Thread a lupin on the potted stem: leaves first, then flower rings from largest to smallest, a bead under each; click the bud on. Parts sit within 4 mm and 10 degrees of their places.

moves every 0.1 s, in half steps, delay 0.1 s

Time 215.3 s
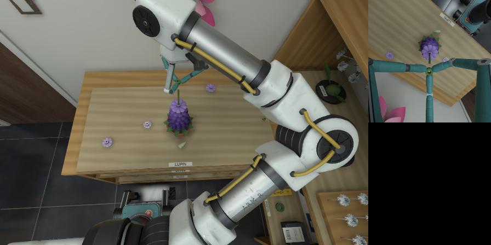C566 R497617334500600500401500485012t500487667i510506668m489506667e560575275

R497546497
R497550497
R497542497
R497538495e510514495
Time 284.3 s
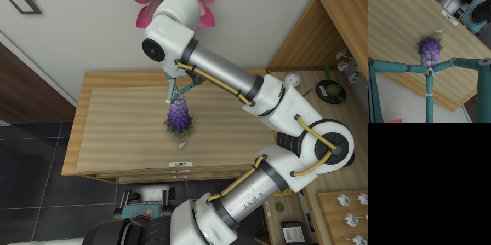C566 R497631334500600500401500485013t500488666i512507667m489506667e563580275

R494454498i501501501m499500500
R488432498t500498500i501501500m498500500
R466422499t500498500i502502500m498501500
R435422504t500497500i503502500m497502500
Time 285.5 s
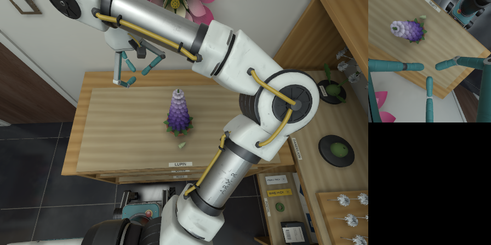C566 R463611337501600499401500485027t500480668i518510667m483510668e535561288

hold
R496496499
hold
hold
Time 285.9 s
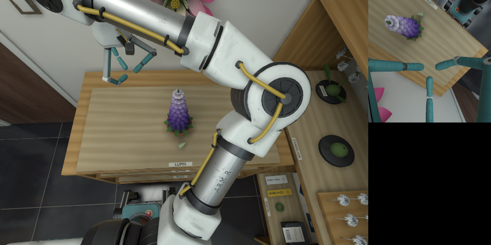C566 R460609337500600500401500485027t500480668i518510667m483510668e534560289

B499498500
B496491500
B491480500
B487469500
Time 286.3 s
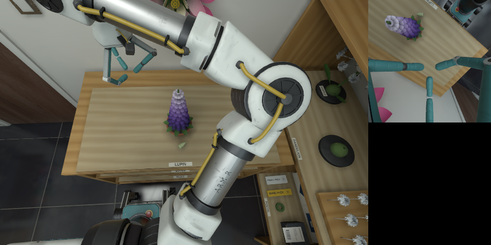C566 R461609336500600500401500485027t500480668i518510667m483510668e538560287

B483459500
B479451500
B476445500
B474441500
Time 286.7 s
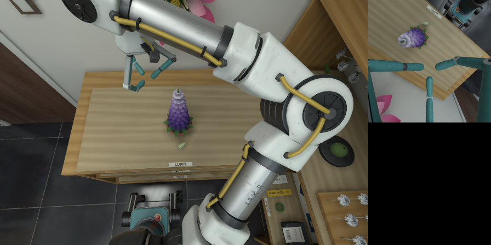C566 R480609329500600500401500485027t500480668i518510667m483510668e559560280

B473439501
B472438501
B473438500
B474440500
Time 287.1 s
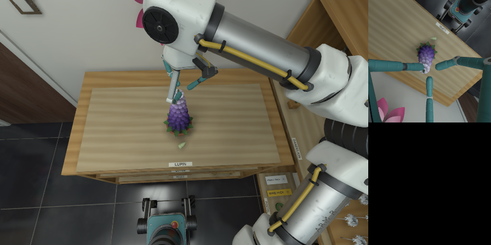C566 R507609319500600500401500485027t500480668i518510667m483510668e585560270

B476444500
B478450500
B481458500
B485467500
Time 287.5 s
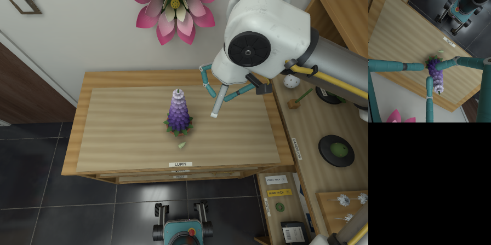C566 R531609311500600500401500485027t500480668i518510667m483510668e606560262

B490477500
B495488500
hold
hold
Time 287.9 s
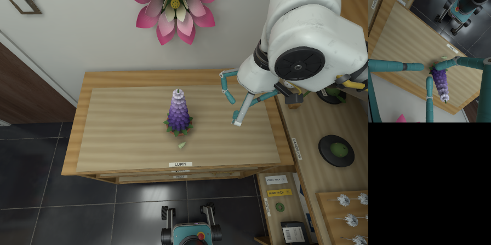C566 R539609308500600500401500485027t500480668i518510667m483510668e611559260

hold
hold
hold
hold
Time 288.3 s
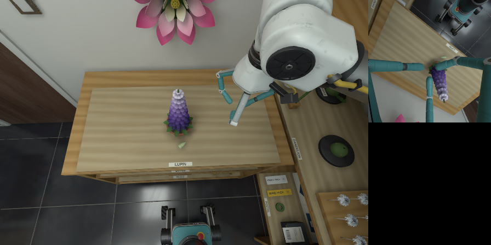C566 R537609308500600500401500485027t500480668i518510667m483510668e612560260

hold
hold
hold
hold
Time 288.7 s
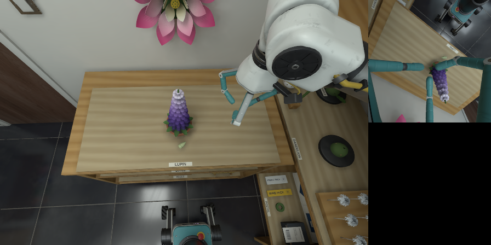C566 R538609308500600500401500485027t500480668i518510667m483510668e612560260

Rt500497504i502501504m498501504
Rt500480518i515509518m485509518
Rt500453530i539523531m461523531
Rt500437526i550529527m450529527
Rt500448512i543525513m457525513
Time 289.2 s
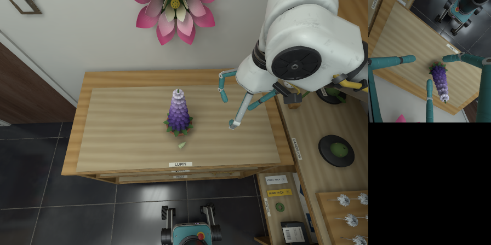C566 R538609308500600500401500485116t500433698i555532698m445532698e612560260

Rt500473502m477513502
Rt500489499i514508499m486508499
hold
hold
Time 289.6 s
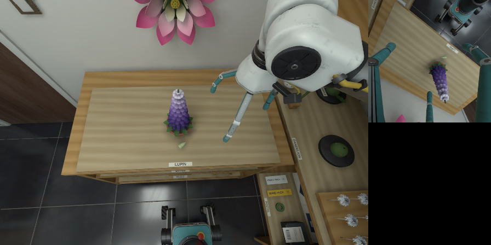C566 R538609308500600500401500485175t500404700i583548700m417548700e612560260

Rt500499499i497498501m502499500
Rt500509503i492496503m508496503
Rt500509503i492496503m508495503
Rt500509503i492495503m508495503
Rt500509502i492495502m508495502
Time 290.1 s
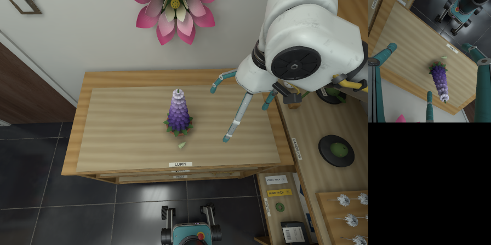C566 R538609308500600500401500485166t500410702i577545702m423545702e612560260

Rt500509502i492495502m508495502
Rt500509502i492495502m508496502
Rt500509502i492495502m508496502
Rt500509502i492495502m508496502
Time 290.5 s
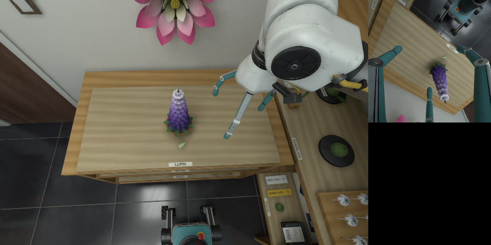C566 R538609308500600500401500485142t500422704i566538705m434538705e612560260

Rt500508501i492496501m508495501
Ri492496501m508495501
Rt500504500i492496501m508495501
Rt500504500i492495501m508495501
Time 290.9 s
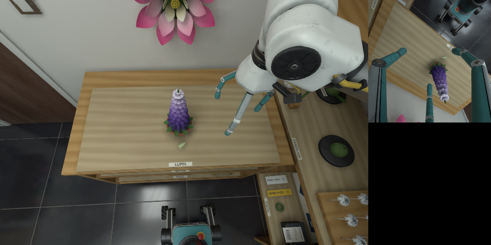C566 R538609308500600500401500485120t500431706i557533706m443533706e612560260

Rt500504500i492495501m508495501
R491500497500492500500t500503500i492495501m508495501
R474506496502480501500t500503499i492495500m508495500
R458514492504468499500t500503500i492495500m508496500
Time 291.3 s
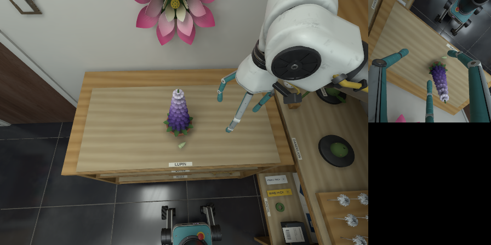C566 R538609308500600500401500484104t500435706i548528707m452528708e612560260

R446522492504458499500t500503500i492495500m508496500
R442528491504454499500t500504500i492496500m508496500
R444534492504450499500i492496500m508495500e479516525
R446538492504450499500t500503499i492496499m508495499
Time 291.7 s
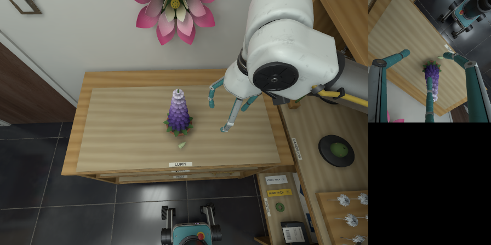C566 R531612307500600502406501465086t500439705i538522708m462522708e609562263

R450540492505450497500t500503499i492495499m508495499
R452544492505452497500t500503499i492495499m508495499
R454546493505452497500t500504500i492495499m508496499
R458550492505450497500t500504500i492496499m508496499
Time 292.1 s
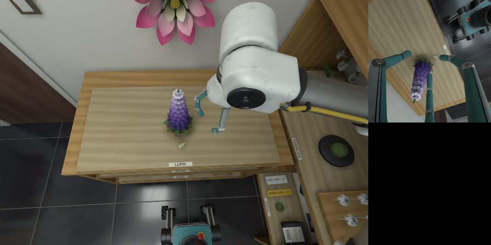C566 R522620306500600504422503438066t500444704i527516706m473516706e604565268

R460550493505450497500t500504499i492496498m508496498e490532524
R465552492505450497500i493496498m507496498e493530521
R466554493505450497500t500503499e494528519
R468556494505450497500t500504499i496497498m504497498
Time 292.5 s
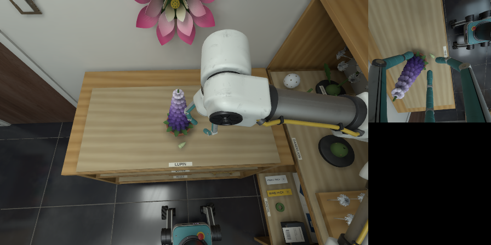C566 R516629306500600507442506419049t500449703i518511704m482511704e602569272

R470558494505452497500t500504499i497498498m503498498
R472560495506452496500t500504499i497498498m503498498
R475560494506452496500t500504499i497498498m503498498
R477560494506450496500t500504499i497498498m503498498
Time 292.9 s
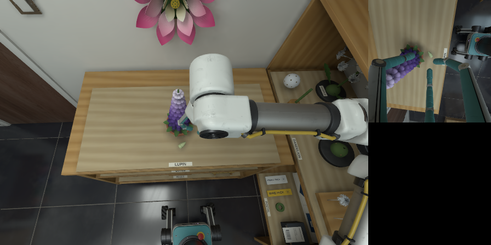C566 R512638305500600510467509406039t500454702i514508702m486508702e600575276

R479560495506450496500t500504499i497498498m503498498
R480560496504450493500t500503499i497498499m503498499e492536518
R480560496506452494500t500503499i498499499m502499499e494536517
R481560494506452494500t500503499e493536515
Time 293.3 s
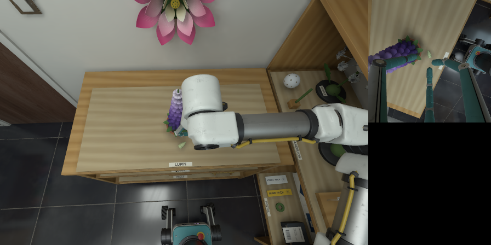C566 R508648305500599512494512401030t500459701i510506700m490506700e598581279

R483562494506452494500t500503499e499538515
R487562496504450493500e500536513
R487562496504450493500
R487562496504450493500
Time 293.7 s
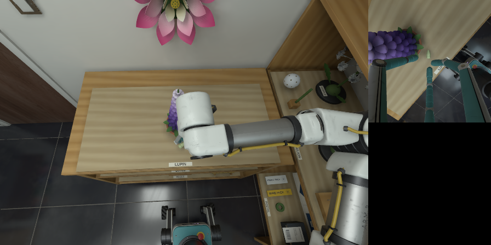C566 R506658305499599515522515404027t500462700i509505699m491505699e597586281

R487564496504452493500
R489564496505452491500
R491564495507452492500
R491562495507452492500
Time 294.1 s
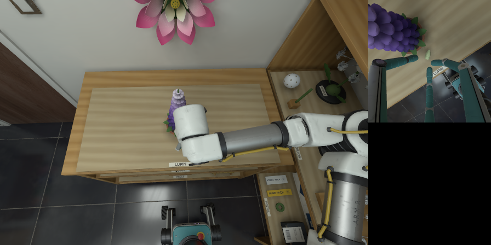C566 R504668304499599517544516412027t500462700i509505699m491505699e596591283

R493562496505452491500
R492562497505452491500
R492564497506452489500e497530508
R492562497505456491500e496528507
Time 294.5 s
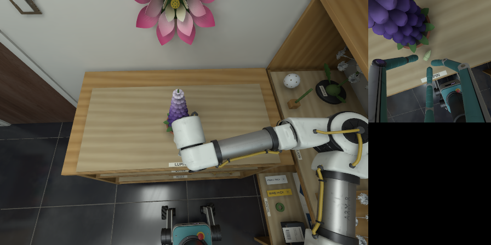C566 R503679304499598520570515430027t500462700i509505699m491505699e595598285

R495558496504466493500
R495546496504478495500
R497528497503488499500
hold
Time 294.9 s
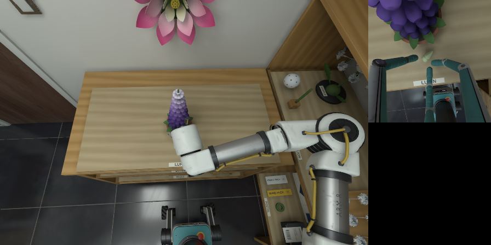C566 R503688304499598522581514444027t500462700i509505699m491505699e594601285

R499502497500498500500
hold
hold
R498510499500504500500
R499524502500506500500
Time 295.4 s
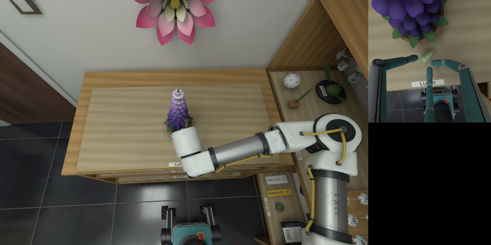C566 R503690304498597522583514446027t500462700i509505699m491505699e594602286

R499542504499508502500
R500552506501508503500
R497548508
R496538507
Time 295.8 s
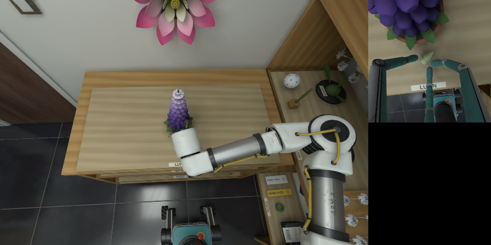C566 R503696305499597522580514442027t500462700i509505699m491505699e593607286

R496522507
hold
hold
hold
